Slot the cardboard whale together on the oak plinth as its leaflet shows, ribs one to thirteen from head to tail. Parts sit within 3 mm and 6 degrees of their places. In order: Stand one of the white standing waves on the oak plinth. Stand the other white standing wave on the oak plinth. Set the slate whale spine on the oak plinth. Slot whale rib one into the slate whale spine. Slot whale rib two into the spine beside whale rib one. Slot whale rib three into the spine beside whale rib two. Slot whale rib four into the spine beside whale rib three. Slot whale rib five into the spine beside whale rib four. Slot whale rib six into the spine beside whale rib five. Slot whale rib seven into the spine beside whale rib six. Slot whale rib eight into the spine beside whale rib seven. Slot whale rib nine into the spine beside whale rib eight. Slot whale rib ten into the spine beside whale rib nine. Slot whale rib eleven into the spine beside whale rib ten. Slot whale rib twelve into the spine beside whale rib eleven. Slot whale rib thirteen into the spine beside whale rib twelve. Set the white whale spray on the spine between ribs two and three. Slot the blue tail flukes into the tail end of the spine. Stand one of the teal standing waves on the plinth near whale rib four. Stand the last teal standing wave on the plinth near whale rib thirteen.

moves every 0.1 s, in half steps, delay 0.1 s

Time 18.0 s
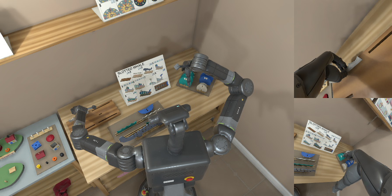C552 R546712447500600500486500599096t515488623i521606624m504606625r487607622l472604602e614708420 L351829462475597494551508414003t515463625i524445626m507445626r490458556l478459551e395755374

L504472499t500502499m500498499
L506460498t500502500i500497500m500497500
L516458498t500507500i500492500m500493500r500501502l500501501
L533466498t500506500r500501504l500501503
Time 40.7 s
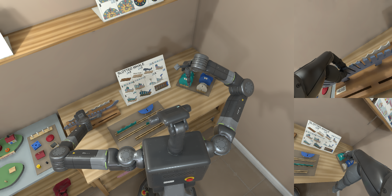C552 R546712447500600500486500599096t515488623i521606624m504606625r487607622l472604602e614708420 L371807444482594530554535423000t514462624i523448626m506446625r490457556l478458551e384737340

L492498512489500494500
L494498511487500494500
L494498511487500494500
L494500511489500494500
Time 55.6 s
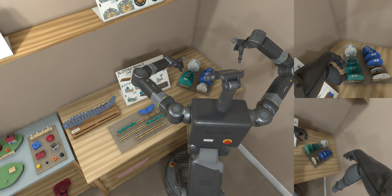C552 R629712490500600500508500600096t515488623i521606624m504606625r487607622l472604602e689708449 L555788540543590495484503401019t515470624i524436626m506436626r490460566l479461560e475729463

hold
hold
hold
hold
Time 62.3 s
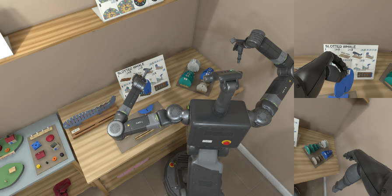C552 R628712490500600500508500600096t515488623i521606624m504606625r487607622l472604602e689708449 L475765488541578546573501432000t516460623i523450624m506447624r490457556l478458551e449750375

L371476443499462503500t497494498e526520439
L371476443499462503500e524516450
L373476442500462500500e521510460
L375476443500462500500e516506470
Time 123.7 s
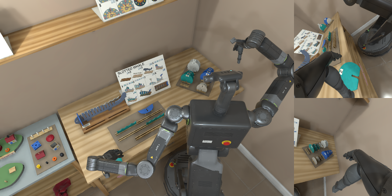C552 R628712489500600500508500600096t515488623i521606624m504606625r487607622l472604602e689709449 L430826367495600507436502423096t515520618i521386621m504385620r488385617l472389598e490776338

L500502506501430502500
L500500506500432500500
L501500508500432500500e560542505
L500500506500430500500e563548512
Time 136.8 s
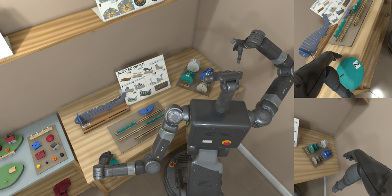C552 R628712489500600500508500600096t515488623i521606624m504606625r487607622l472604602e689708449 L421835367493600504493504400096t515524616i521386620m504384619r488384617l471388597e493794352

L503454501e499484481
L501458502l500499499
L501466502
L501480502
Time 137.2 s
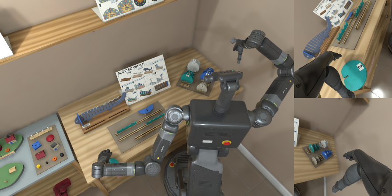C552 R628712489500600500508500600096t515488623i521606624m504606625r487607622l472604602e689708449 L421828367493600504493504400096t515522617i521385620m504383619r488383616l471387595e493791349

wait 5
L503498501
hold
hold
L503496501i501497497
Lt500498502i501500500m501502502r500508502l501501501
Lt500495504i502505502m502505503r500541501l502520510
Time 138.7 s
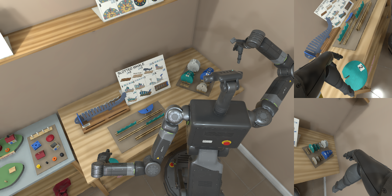C552 R628712489500600500508500600096t515488623i521606624m504606625r487607622l472604602e689708449 L421826367493600505493504400096t515514623i523394624m506392625r489456587l477453591e493791348

Lm500501500r501501488l501502481
Lr500500494l501500494
Lr500500496 B498500503
B494500512
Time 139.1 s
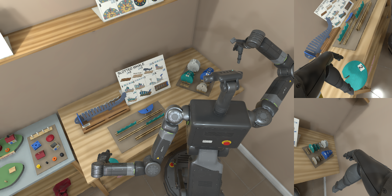C552 R628712489500600500508500600096t515488623i521606624m504606625r487607622l472604602e689708449 L421826367493600504493504400096t515512623i524395625m506394625r490460567l479461560e493791348

L503498501 B487499525
B480498539
B474497550
B469496561
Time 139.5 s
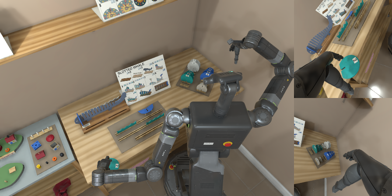C552 R620712487500600500499500600096t515488623i521606624m504606625r487607622l472604602e683708452 L424826347493600504502504400096t515512623i524395625m506393625r490460567l479461560e498791331

B465495568
B463495573
B461495576
B461495577
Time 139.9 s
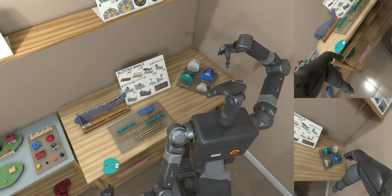C552 R601712477500600500479500598096t515488623i521606624m504606625r487607622l472604602e669708456 L438826300492600502522504403096t515512623i524395625m506393625r490460566l479461560e515791299

B462495575
B465495570
B468495564
B472496554
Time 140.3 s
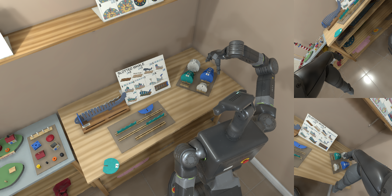C552 R584712463500600500458500591096t515488623i521606624m504606625r487607622l472604602e655709458 L462826255492600501543504410096t515512623i524396625m506393625r490460566l479461560e537791272

B478498543
B484499531
B491499517
hold
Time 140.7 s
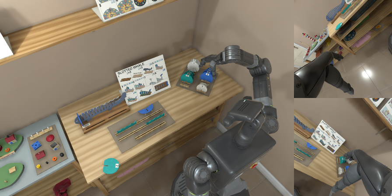C552 R576712455500600500449500586096t515488623i521606624m504606625r487607622l472604602e649709458 L479826235492600500552504415096t515512623i524396625m506393625r490460566l479461560e548791262

hold
hold
hold
hold
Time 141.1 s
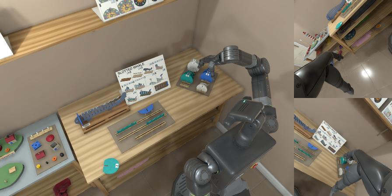C552 R575712455500600500448500585096t515488623i521606624m504606625r487607622l472604602e649709457 L480826234492600500553504415096t515512623i524396625m506393625r490460566l479461560e549791261

hold
hold
hold
L498498516495508498500t500498501i500502501m500502500e506492493
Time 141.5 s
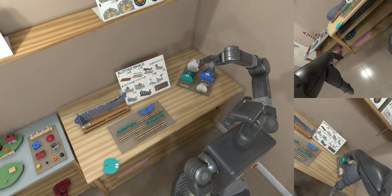C552 R576712454500600500448500585096t515488623i521606624m504606625r487607622l472604602e649708457 L480826233492600500553504415096t515512623i524396625m506393625r490460566l479461560e549791261

L493500531492516495500t500493502i500508501m500508500e511486489
L488504554484530491500t500489501i500512500m500512500e507490491
L483506573477540490500t500487501i500511500m500512500
L479506590470550488500t500489500i500510500m500512500
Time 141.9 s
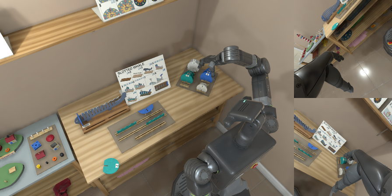C552 R576712454500600500448500585096t515488623i521606624m504606625r487607622l472604602e649709457 L478827240496600493541495409084t515503625i523406626m506403625r490460566l479461560e550789259

L479506596466552490500t500490500i500511500m500512500
L480508598466554494500t500489500i500511500m500512500
L482510597466554496500t500489500i500510500m500512500
L482510597466556500500t500490500i500512500m500512500
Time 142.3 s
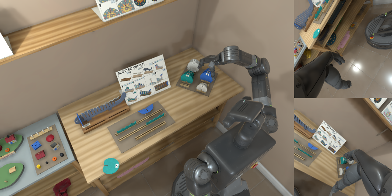C552 R575712455500600500448500585096t515488623i521606624m504606625r487607622l472604602e649708457 L474829257495596471506471404056t515490625i523419626m506418625r490460566l479461560e547789259

L483510596467554502500t500491500i500512500m500512500
L483510596468554506500t500491500i500506500m500507500e471500503
L483510594467554508500t500490500i500505500m500505500e467500502
L483510594468556512500t500498499i500503499m500502499r500500499e465500503
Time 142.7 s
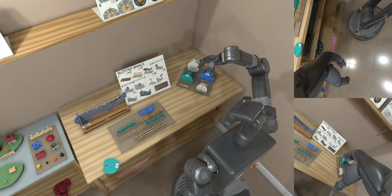C552 R575712454500600500448500585096t515488623i521606624m504606625r487607622l472604602e649708457 L471831273482588455476452415035t515480625i523431626m506430625r490460566l479461560e543789259

L485512594470556516500t500499499i500504499m500504499r500499498l500499498
L485512596471556520500t500499500i500501500m500501500r500499500l500499500
L486512593474554523500t500496500i500501500r500500499l500500499
L486512591477554524500r500500499l500500499
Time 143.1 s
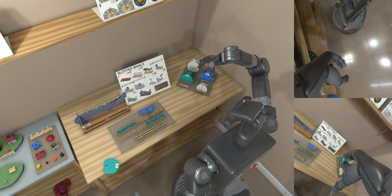C552 R575712454500600500448500585096t515488623i521606624m504606625r487607622l472604602e649708457 L466833293451571450453430446027t515475624i523434625m506433625r490459566l479460559e533788260

L485512589478554526500t500498500i500499500m500501500r500500501l500500501
L484512587479554529500i500499500m500501500r500500501
L484514587484554530500e464500512
L484514586486556531500e471502513
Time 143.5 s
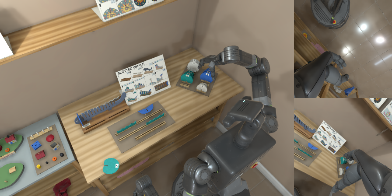C552 R575712455500600500448500585096t515488623i521606624m504606625r487607622l472604602e649708457 L462835311423552464454415475024t515473624i523434625m506434625r490460566l479461559e524787262

L482514586489556532500
L481514584494556534500
L479514585497556536500
L478514583498556535500
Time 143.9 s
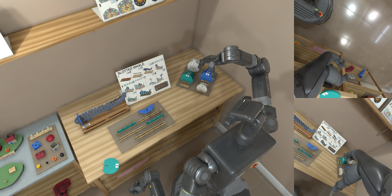C552 R575712455500600500448500585096t515488623i521606624m504606625r487607622l472604602e649708457 L457837329405531494469405496024t515473624i523434625m506434625r490460566l479460560e518787264

L475514585502556533500
L471516586507556534500
L465514582508552531500e489510515
L455510567506536521500e480512521
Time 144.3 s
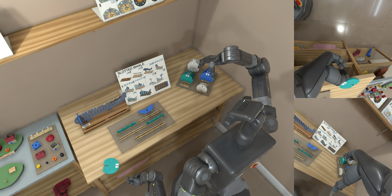C552 R575712455500600500448500585096t515488623i521606624m504606625r487607622l472604602e649708457 L453839345404511525490401502024t515473624i523434625m506434625r490460566l479460560e515788266

L446504544504518509500
L452500525
L467498515
L485498506
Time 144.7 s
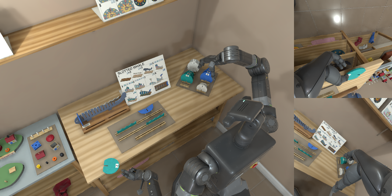C552 R575712455500600500448500585096t515488623i521606624m504606625r487607622l472604602e649708457 L443840356409500541500400500024t515473624i523434625m506434625r490460566l479460560e510790271

hold
L500500500500500500500
hold
hold
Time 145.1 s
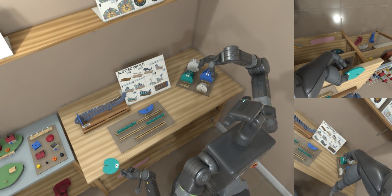C552 R575712455500600500448500585096t515488623i521606624m504606625r487607622l472604602e649708457 L442840357409500542500400500024t515473624i523434625m506434625r490460566l479460560e509790272

L493498503
L483498506
L476498511
L475498514
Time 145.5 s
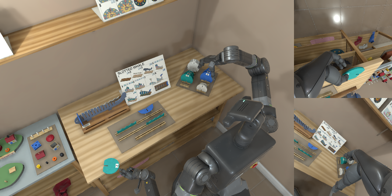C552 R575712455500600500448500585096t515488623i521606624m504606625r487607622l472604602e649708457 L440840357409500541500400500024t515473624i523434625m506434625r490460566l479460560e508790272

L475496514
L480496510
L486498508
L491500505
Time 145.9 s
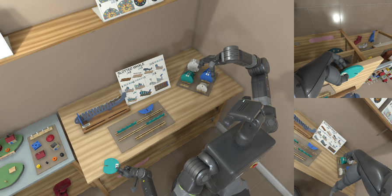C552 R575712455500600500448500585096t515488623i521606624m504606625r487607622l472604602e649708457 L435840360409500541500400500024t515473624i523434625m506434625r490460566l479460560e505790275

L495498504
hold
hold
hold
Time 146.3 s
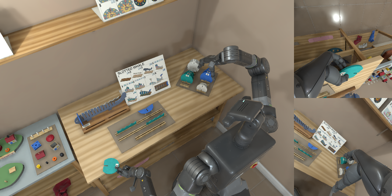C552 R575712455500600500448500585096t515488623i521606624m504606625r487607622l472604602e649708457 L434840360409500541500400500024t515473624i523434625m506434625r490460566l479460560e504790276

hold
hold
L502500499
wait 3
Lt500495500i500504500m500505500
hold
Lt500495500i500504500m500505500
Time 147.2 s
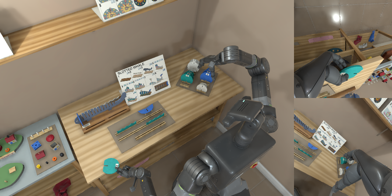C552 R575712455500600500448500585096t515488623i521606624m504606625r487607622l472604602e649708457 L434841360409500541500400500017t515469624i523436625m506438625r490460566l479460560e504790276

Lt500496500i500504500m500505500
Lt499496500i500504500m500505500
Lt499496500i500504500m500505500
Lt500496500i500504500m500505500
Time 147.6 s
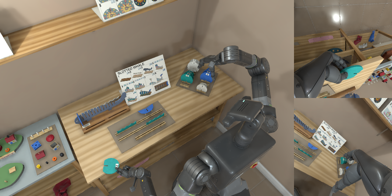C552 R575712455500600500448500585096t515488623i521606624m504606625r487607622l472604602e649708457 L434841360409500541500400500007t515465624i523441625m506443625r490460566l479460560e504790276

Lt500495500i500504500m500505500
Lt500499500i500505500m500501500
Li500505500
Lt500497499i500501500m500503499
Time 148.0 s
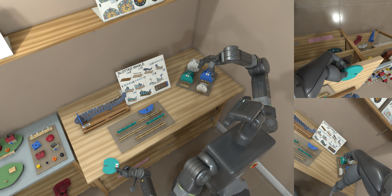C552 R575712455500600500448500585096t515488623i521606624m504606625r487607622l472604602e649708457 L434841360409500541500400500004t515464625i524445626m506445626r490460566l479460560e504790276

Lt501490497i499501499m500506498r500500499l500500499
Lt502483495i499504498m499508497r500500497l500500497
Lt502481494i498507497m499508496
Lt502483494r500500497l501500497
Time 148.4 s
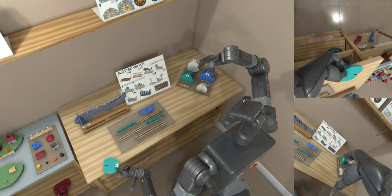C552 R575712455500600500448500585096t515488623i521606624m504606625r487607622l472604602e649708457 L434841360409500541500400500001t515462625i524445626m506446626r490460564l478460557e504790276

Lm499509495r500500497l501499498
Li499508497r500500497l501499498
Lr500500497l500500498
hold
Lt501484494r500499497l500500498
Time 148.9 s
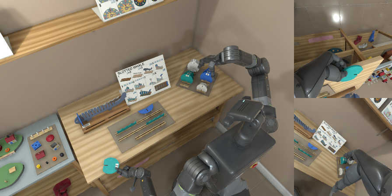C552 R575712455500600500448500585096t515488623i521606624m504606625r487607622l472604602e649708457 L434841360409500541500400500001t515462625i524445625m505446626r491460560l479460554e504790276

L501492502
L501486502
L500478500r499499498l500499498
L500470500
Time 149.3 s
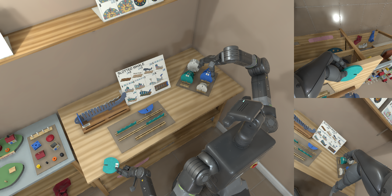C552 R575712455500600500448500585096t515488623i521606624m504606625r487607622l472604602e649708457 L434839360409500541500400500001t515462625i524445625m505446626r490459557l479459552e504789275

L501460502
L501458502r500498499
L503470501
hold
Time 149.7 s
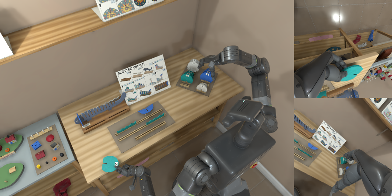C552 R575712455500600500448500585096t515488623i521606624m504606625r487607622l472604602e649708457 L434832360409500542500400500001t515462625i524445625m505446626r490457556l478459551e501785273

hold
hold
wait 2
L499484509500498496500
L502468521498494488500
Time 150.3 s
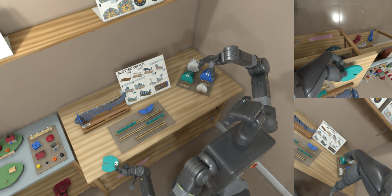C552 R575712455500600500448500585096t515488623i521606624m504606625r487607622l472604602e649708457 L434831360409501541499400500001t515462625i524445625m505446626r490457556l478459551e500784274

L502444538496490478500e454482531
L505426552493486466500e442482550
L505406564495484459500e434486573
L506396571497482454500e433494594
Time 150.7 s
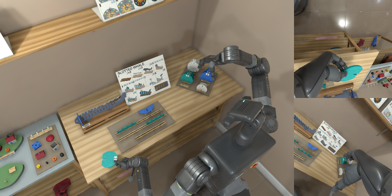C552 R575712455500600500448500585096t515488623i521606624m504606625r487607622l472604602e649708457 L435818369408520533479402502001t515462625i524445625m505446626r490457556l478459551e490781283

L507398568499482453500e443500603
L504406561501484457500e453500606
L505430547500488468500
L503454531501492480500
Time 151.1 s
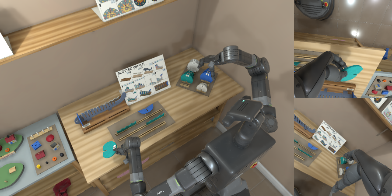C552 R575712455500600500448500585096t515488623i521606624m504606625r487607622l472604602e649708457 L436802380414546523453412499001t515462625i524445625m505446626r490457556l478459551e480781302

L504474516501496491500
L502488506
hold
R504498499 Li498509496m500508496
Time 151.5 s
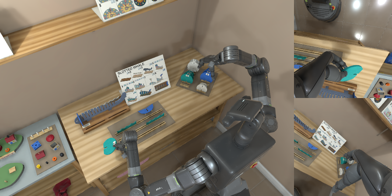C552 R575712455500600500448500585096t515488623i521606624m504606625r487607622l472604602e649708457 L436799382416549522449414498001t515462625i524445625m505446626r490457556l478459551e479781306

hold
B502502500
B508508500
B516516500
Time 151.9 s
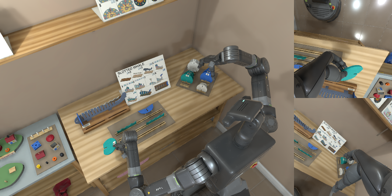C552 R575712455500600500448500585096t515488623i521606624m504606625r487607622l472604602e647708458 L435799382415549522450414498001t515462625i524446625m506446626r490457556l478459551e477781306

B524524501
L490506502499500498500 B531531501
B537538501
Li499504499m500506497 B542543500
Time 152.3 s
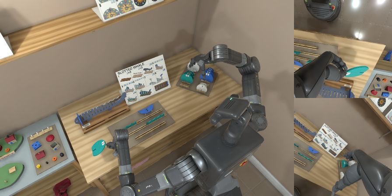C552 R560712458500600500448500585096t515488623i521606624m504606625r487607622l472604602e635708460 L421799385416549522449414498000t515456623i523449624m505450624r490457556l478459551e466781309

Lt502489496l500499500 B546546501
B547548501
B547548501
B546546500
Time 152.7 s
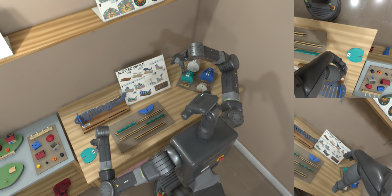C552 R528712465500600500447500585096t515488623i521606624m504606625r487607622l472604602e602708468 L389799392416549522449414498000t515456623i523448625m506450624r490457556l478458551e433781316

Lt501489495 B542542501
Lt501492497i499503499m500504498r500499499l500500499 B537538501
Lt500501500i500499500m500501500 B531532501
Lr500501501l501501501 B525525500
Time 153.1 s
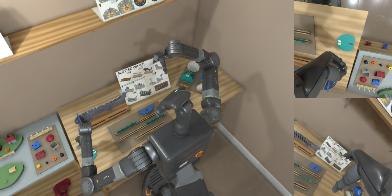C552 R505712471500600500447501585096t515488623i521606624m504606625r487607622l472604602e580708473 L366800397416549521449414497000t515457623i523448625m506450624r490456555l478458550e410780320

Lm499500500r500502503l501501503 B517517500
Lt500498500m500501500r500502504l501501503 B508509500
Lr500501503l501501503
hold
